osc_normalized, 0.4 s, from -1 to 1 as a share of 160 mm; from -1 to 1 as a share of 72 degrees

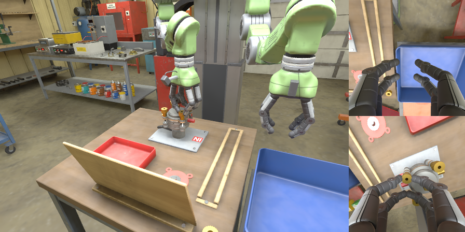R 429 45 956, 0 0 -100, -34 -94 0, 16, tips 19 -15 146, 18 16 146, -18 5 142, -18 -6 143. L 482 336 980, 0 0 -100, 0 100 0, 32, tips 18 24 146, 18 -24 146, -18 -24 146, -18 24 146. Base. Camera 975 296 1251, -78 -42 -47, -45 89 -5

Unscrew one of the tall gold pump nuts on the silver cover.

[0.009, 0.024, 0.003, -0.001, 0.001, -0.196, 0.72, 0.001, -0.115, 0.049, 0.000, 0.157, 0.069, 0.000, 0.084, 0.040, 0.000, -0.091, 0.043, 0.000, 0.000, 0.000, 0.000, 0.000, 0.000, 0.50, 0.000, 0.000, 0.000, 0.000, 0.000, 0.000, 0.000, 0.000, 0.000, 0.000, 0.000, 0.000, 0.000, 0.000, 0.000]
